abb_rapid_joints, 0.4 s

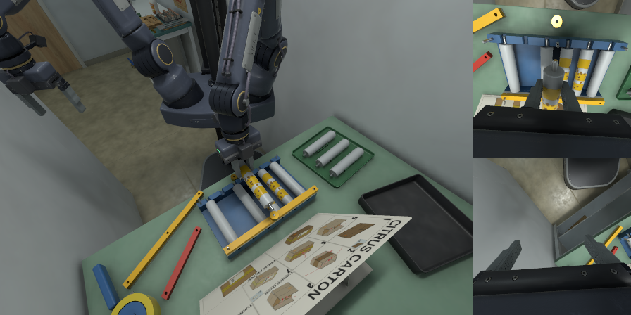R joints 15 -2 -4 101 -20 75 -15, 341 -392 1129, 0 0 -100, 0 100 0, 110. L joints -38 39 -25 108 -19 37 64, 454 107 957, 15 8 -99, -53 85 -1, 31. Torso joints 564. Base. Camera 810 135 1454, -63 -8 -78, -1 100 -9
T_ROB_R: MoveAbsJ [15.3,-2.0,-3.6,101.0,-19.7,75.2,-14.9], vmax, fine, tool0;
T_ROB_R: g_MoveTo 110.0;
T_ROB_L: MoveAbsJ [-38.2,38.5,-24.6,108.2,-18.8,36.8,64.0], vmax, fine, tool0;
T_ROB_L: g_MoveTo 30.7;
Set_torso [563.8];
Set_base [0.0,0.0,0.0];

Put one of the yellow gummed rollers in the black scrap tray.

T_ROB_L: MoveAbsJ [-29.8,29.2,-28.1,116.1,-23.7,32.5,53.1], vmax, fine, tool0;
T_ROB_L: g_MoveTo 0.0;
